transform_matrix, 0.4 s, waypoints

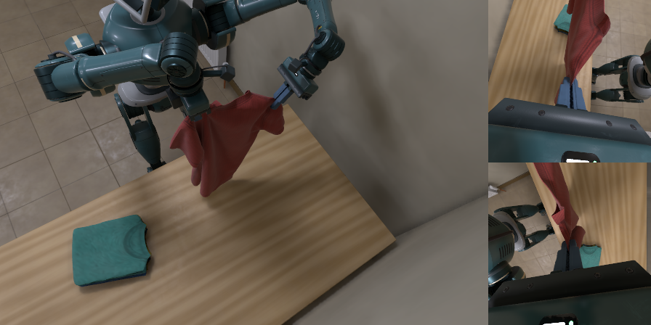R 440 -59 1350, -2 12 -99, 99 -10 -3, 3. L 454 175 1253, -1 -64 -76, -100 7 -5, 3. Base. Camera 846 -243 2010, -33 29 -90, 53 85 8
right matrix: 0.099 0.995 -0.018 0.440 0.989 -0.096 0.116 -0.059 0.113 -0.029 -0.993 1.350; gripper: 0.003
left matrix: -0.087 -0.996 -0.007 0.454 -0.762 0.071 -0.644 0.175 0.642 -0.050 -0.765 1.253; gripper: 0.003
base: 0.000 0.000 0.000

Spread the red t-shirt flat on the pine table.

right matrix: -0.157 0.986 -0.054 0.447 0.975 0.163 0.149 -0.060 0.156 -0.029 -0.987 1.346; gripper: 0.000
left matrix: -0.211 -0.975 -0.070 0.453 -0.832 0.217 -0.511 0.190 0.513 -0.050 -0.857 1.284; gripper: 0.001
